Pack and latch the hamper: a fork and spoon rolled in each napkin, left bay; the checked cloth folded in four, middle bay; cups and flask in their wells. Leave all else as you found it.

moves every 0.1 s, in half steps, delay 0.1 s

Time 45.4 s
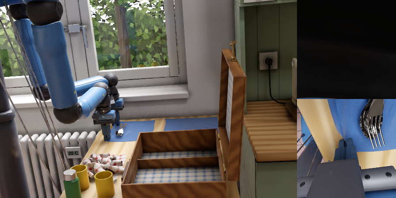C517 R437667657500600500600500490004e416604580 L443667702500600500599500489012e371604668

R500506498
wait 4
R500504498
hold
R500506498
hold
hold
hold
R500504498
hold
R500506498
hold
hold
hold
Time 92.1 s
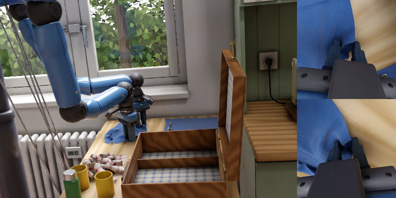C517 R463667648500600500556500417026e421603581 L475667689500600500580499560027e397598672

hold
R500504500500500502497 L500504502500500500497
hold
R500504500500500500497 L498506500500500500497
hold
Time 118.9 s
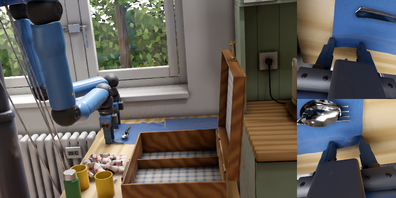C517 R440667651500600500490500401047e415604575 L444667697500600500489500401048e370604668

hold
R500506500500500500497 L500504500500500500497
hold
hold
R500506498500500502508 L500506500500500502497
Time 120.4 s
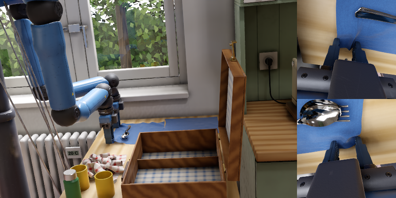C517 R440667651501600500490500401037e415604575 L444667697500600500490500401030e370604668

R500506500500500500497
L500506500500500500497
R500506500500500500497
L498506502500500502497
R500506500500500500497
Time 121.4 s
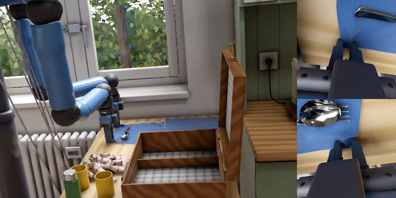C517 R440667651500600501490501401023e415604575 L444667697500600500489500401017e370604668

R500506500500500500497
L500506502500500500497
R500506498498500500497
L498506502
R500508498500500502497
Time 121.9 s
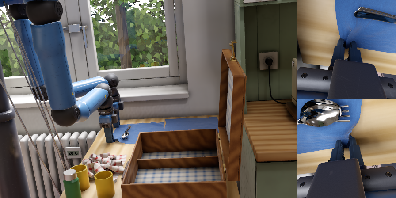C517 R440667651501600501490501401016e415604575 L444667697500600500489500401013e370604668

L498506502500500502497
R500506496498500500497 L498506502500500502508
L500506502500498502508
R500508496498500500497
L498506502502500500500
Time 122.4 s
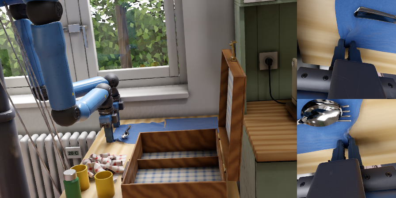C517 R440667651501600501490501401012e415604575 L444667697500600499489499401012e370604668

R500508494498500502497
hold
R500508496 L500508502
hold
R500508496 L498506500
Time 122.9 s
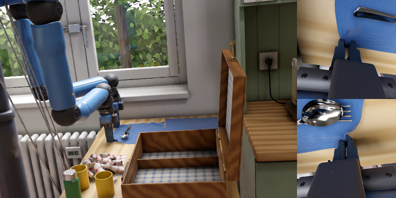C517 R440666652500600501490501401007e416604575 L444667697500600500489500401011e370604668

R500508498
L500508498500500502508
R500508498
R500508498498500500500 L498506498
L498508498
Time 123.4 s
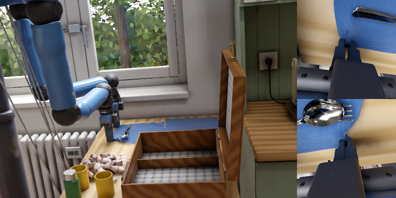C517 R440666652500600501490501401005e416604576 L444667696500600500489500401011e370604668

R500506498498500500497 L498508498500500500508
R500506500 L498508496
L498506496500500502508
R500508502500500500508
R500506502500500500497 L500508498500500500508
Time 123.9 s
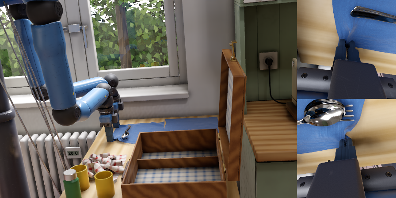C517 R440667652501600501490501401002e416604576 L444667695500600500489500401007e369604667

hold
R500506502 L498508498498498500508
R500506504498500502508 L498508496
L498506496500500502508
L498508496
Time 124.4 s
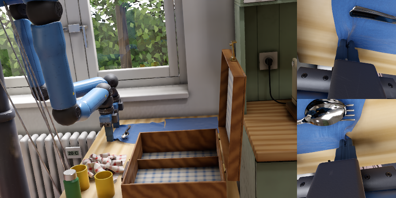C517 R440667653500600500490500401002e416604577 L444667695500600500490500401005e369604667

R502506502 L498508496500500502508
R502506504
L498508496498500500508
R500506504 L498508496
R500506504 L498508496
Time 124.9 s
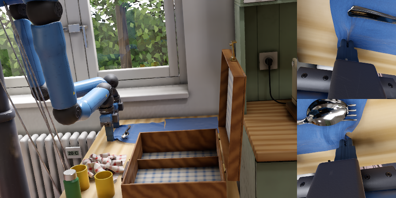C517 R441667653500600500490500401002e416604578 L444667694500600500490500401002e369604667

R500506504 L498508496
L498508494
R500506504
L498508496
L498508496
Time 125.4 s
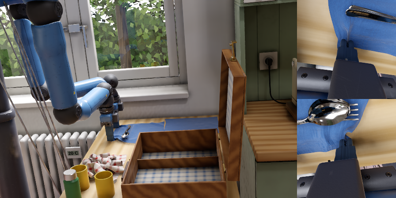C517 R441667654500600500490500401002e417604578 L444667693500600500490500401002e369604667

R500506504 L498508494
hold
L498508496
R502506502
hold
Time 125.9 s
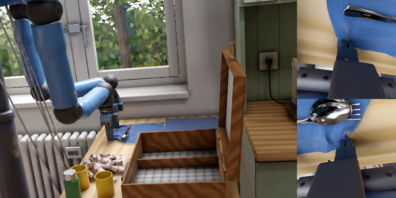C517 R441667655500600500490500401002e417604579 L444667693500600500490500401002e368604667

R500506502
hold
hold
hold
R500508502500500500490 L498508498500500502490
R500506500 L498506498
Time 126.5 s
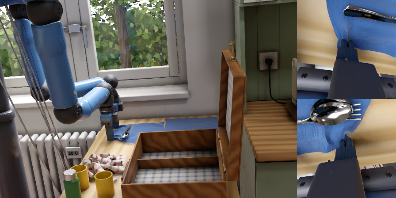C517 R441667655500600500490500401002e417604579 L444667693500600500490500401002e368604667

R502502500500500502500 L498502498498500504500
R502494498500500506500 L500496500499502506500
R504484498501502510500 L504486502501502510500
R506476496501502512500 L506478503501500512500
R507474493503500514500 L510476503501500514500
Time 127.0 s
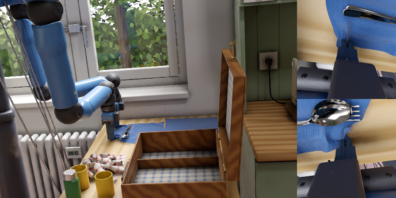C517 R441664655495600501489500401002e417604579 L444665693495600500489500401002e371604667

R509476493503500516500 L512478501501500516500
R514478495501500518500 L514480501501500518500
R516480495501500518500 L516482503501500518500
R517484493501500518500 L520486502501500518500
R517488493501500518500 L520492502504500520500
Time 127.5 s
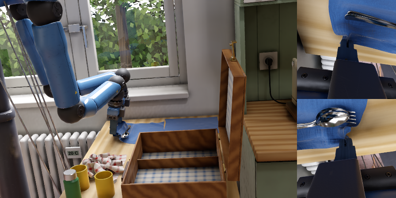C517 R445658653479598503489501401002e419604580 L448659693479598502489499401002e382603670

R520490494502500520500 L522494500504500520500
R522492494502500520500 L524494498501500518500
R522496494500500518500 L524496500501500518500
R522498496501500516500 L522500500501500518500
R522502496501500516500 L524504500501500516500
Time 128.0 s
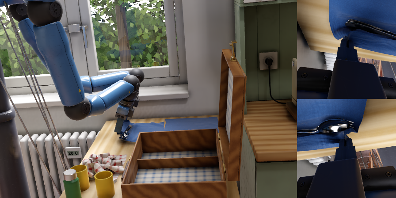C517 R450656651462592504489500401002e424603584 L454658693461592504489500401002e398598673

R522506496501500514500 L522508498501500512500
R516506495501500510500 L516508499503500508500
R510502497 L510506501502500506500
R504502498500500502500
L500500500
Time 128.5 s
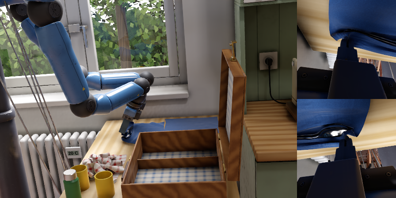C517 R455657651454588506489501401002e429601587 L459660693452588505489500401002e409592675

hold
hold
R502498498 L504500500
R506496498498498500500 L508500499
R510496497 L512500501
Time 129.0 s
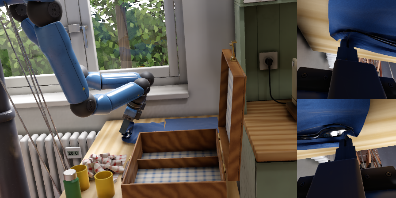C517 R455657650453588506489501401002e430601587 L459660693453588505489500401002e410592675

R514498499498500502500 L516502501
R516500499 L516504499500500502500
R516500497498500502500 L516504499
R514504497500500502500 L514508499
R512506499500500502500 L512510499502500502500
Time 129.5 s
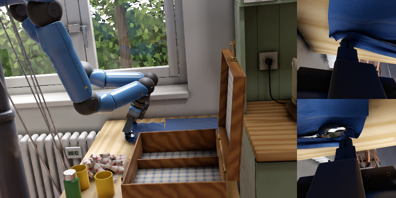C517 R459657650452587505489499401002e432600589 L463661692451587505490499401002e415589675

R510504499 L508508499
R506504500 L506506500
hold
hold
hold
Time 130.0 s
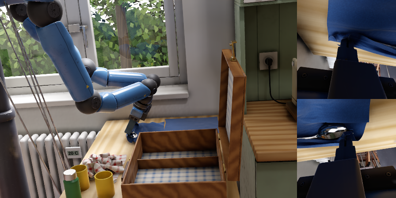C517 R461658650451587505489499401002e434600590 L465662692451587505490500401002e419586676

R500500498500500502500
R500500500500500502524 L500500500500500500524
hold
hold
hold
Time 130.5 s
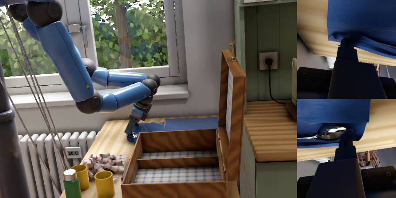C517 R461658650450587505489500401010e434600590 L465662692451587505490500401009e419586676

hold
hold
hold
hold
hold
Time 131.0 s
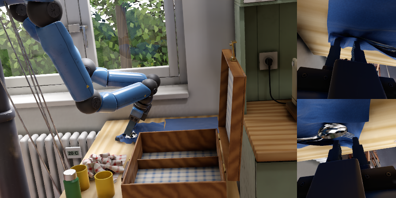C517 R461658650450587505489499401026e434600590 L465662692451587505490500401026e419586676

R506484500501496494500 L508482499500500498500
R512470499505490490500 L516464499500500494500
R512474499509482485500 L526464496499500488500
R508484499509478483500 L532476495499500486500
R504490504509474483500 L534486497499500486500
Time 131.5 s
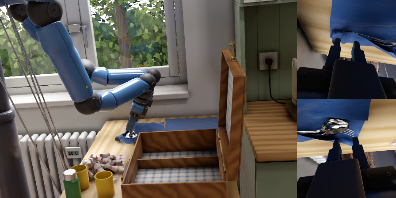C517 R463653650458591504499504400026e433600590 L469656692456590505490500401026e418587675

R502494506511472483500 L534492497499500486500
R503498508511470485500 L532494497497500486500
R499500510509470487500 L530494498497500486500
R499498512509470487500 L528496500499500486500
R499498510509470489500 L528498500499500486500
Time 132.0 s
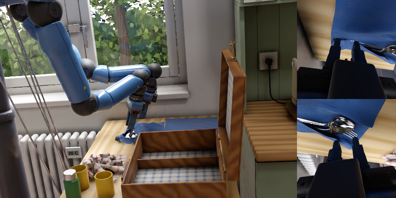C517 R464652652470595503527512405026e430601589 L478654691468595503489500401026e419586675

R499500510507468489500 L526498498499500488500
R499500512507468489500 L526500500499500488500
R499500512507470489500 L526500500499500488500
R499500512505470490500 L526500498499500488500
R499500512505468488500 L524500498499500488500
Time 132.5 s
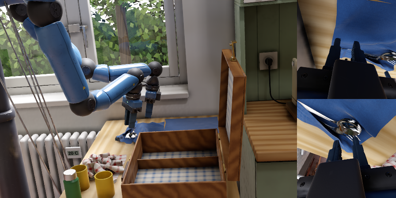C517 R463652655479598502556514418026e429601589 L486654691479598502489500401026e420586675

R499500514505468490500 L522500498499500488500
R499502512503468490500 L522502498499500488500
R499504514503468490500 L524502498499500486500
R499504514503468490500 L524502498499500488500
R497504516503468490500 L522502500499500488500
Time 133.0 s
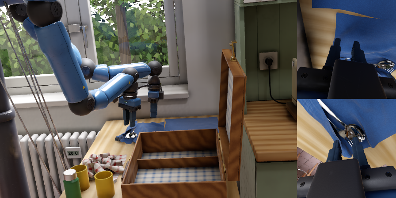C517 R463653659489599501579509440026e427601591 L492655690491600501489500401026e419586675

R497506516501468492500 L520502498499500490500
R497506516501468492500 L518504499499500492500
R499506514501468494500 L520504498499500492500
R499506510502476496500 L516504499
R499502506502488498500 L512502499500500498500
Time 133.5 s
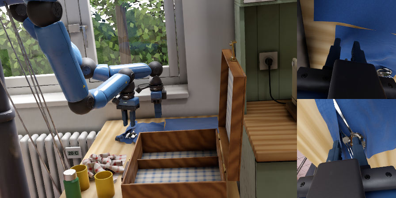C517 R463655663496600500594504466026e427600593 L498656690499600500489500401026e420585676

R500500502500496498500 L506502500
hold
L500500500
hold
hold
R500500500504496500530
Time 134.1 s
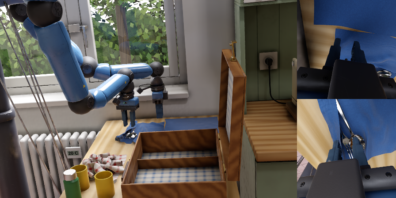C517 R463655664497600500595503469026e427600593 L499656690499600500489500401026e422584676

R502500502510488497500
R504502504514482495500
R506504505517478493500
R506508505519476490500
R506512505519476488500
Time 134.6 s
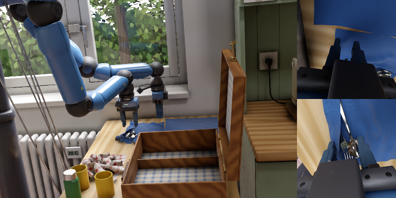C517 R464656665501599512599501484053e425602589 L499656690499600500489500401026e422584676

R507518507519480490500
R507524507515484493500
R506528505512490495500
R504528506508494497500
R502522504504498498500
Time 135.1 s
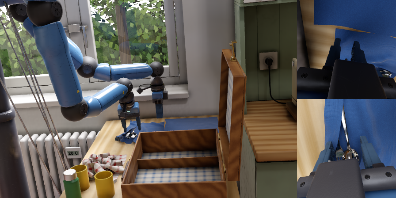C517 R466662666505596526600495499056e422603583 L499656690499600500489500401026e422584676

R500514502
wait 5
R500500500500500500497
hold
hold
hold
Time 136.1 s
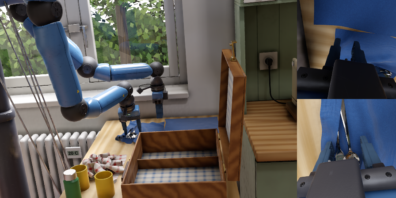C517 R466665667506596527600494499056e422603583 L499656690499600500489500401026e422584676

R500500500500500500497
hold
R500498500500500500497
hold
R498500500500500500497
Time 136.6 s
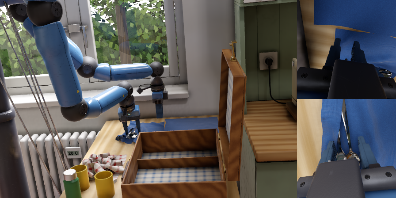C517 R466664667506596527600494499047e422603583 L499656690499600500489500401026e422584676

hold
R500500500500500500497
hold
R500500500500500500497
hold
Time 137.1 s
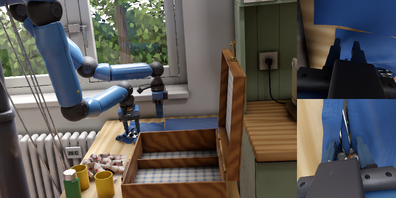C517 R466665667506596527600494499041e422603583 L499656690499600500489500401026e422584676

R500498500500500500497
hold
R500500500500500500497
hold
R500500500500500500497
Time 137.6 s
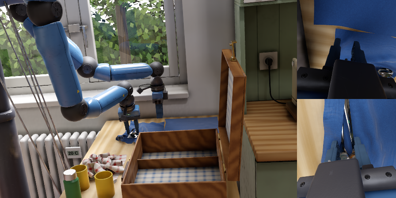C517 R466665667505596527600495499032e422603583 L499656690499600500489500401026e422584676

hold
R500498500500500500497
hold
R500500500500500500497
hold
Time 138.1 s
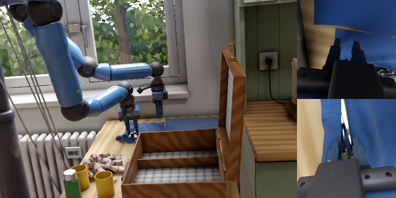C517 R466664667505596527600495499026e422603583 L499656690499600500489500401026e422584676

R500500498500500500497
hold
R498500500500500500497
hold
R500500500500500500497
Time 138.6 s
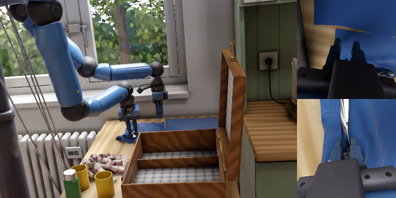C517 R466665667505596527600495499018e422603583 L499656690499600500489500401026e422584676

hold
R500498500500500500497
hold
R500500500500500500497
hold
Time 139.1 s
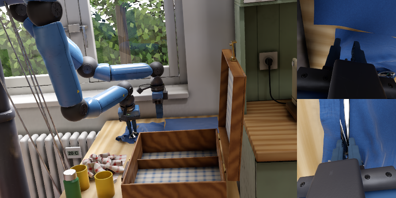C517 R466664667505596527600495499012e422603583 L499656690499600500489500401026e422584676

hold
hold
hold
R500500500500500500497
hold
hold
